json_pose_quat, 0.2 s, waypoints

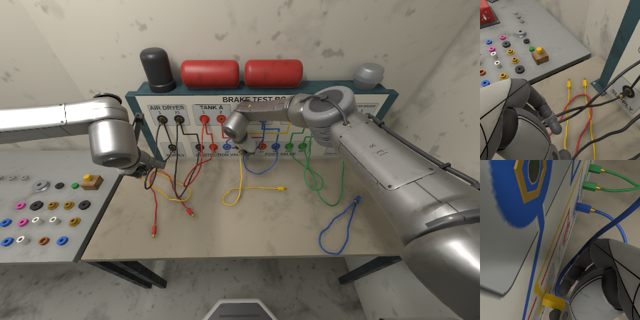R 765 -9 96, 41 39 -83, -2 -90 -43, 10, tips 17 32 122, 18 69 124, 7 47 80, -11 43 71. L 523 267 254, 38 -39 -84, -20 -92 34, 11, tips 17 -32 122, 18 -71 124, 6 -47 80, -11 -43 71. Base. Head -1 47. Camera 136 1 704, 68 -1 -73, -1 -100 0
{"right": {"position": [0.765, -0.009, 0.096], "rotation": [0.215, -0.954, 0.055, -0.203], "gripper": 0.010, "thumb": [0.017, 0.032, 0.122], "index": [0.018, 0.069, 0.124], "middle": [0.007, 0.047, 0.080], "ring": [-0.011, 0.043, 0.071]}, "left": {"position": [0.523, 0.267, 0.254], "rotation": [0.190, 0.957, -0.063, 0.212], "gripper": 0.011, "thumb": [0.017, -0.032, 0.122], "index": [0.018, -0.071, 0.124], "middle": [0.006, -0.047, 0.080], "ring": [-0.011, -0.043, 0.071]}, "base": [0.000, 0.000, 0.000], "head": [-0.011, 0.821]}

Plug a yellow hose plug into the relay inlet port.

{"right": {"thumb": [0.016, 0.032, 0.122], "middle": [0.007, 0.047, 0.079]}, "left": {"position": [0.518, 0.225, 0.249], "rotation": [0.190, 0.949, -0.148, 0.206], "thumb": [0.017, -0.031, 0.122]}}
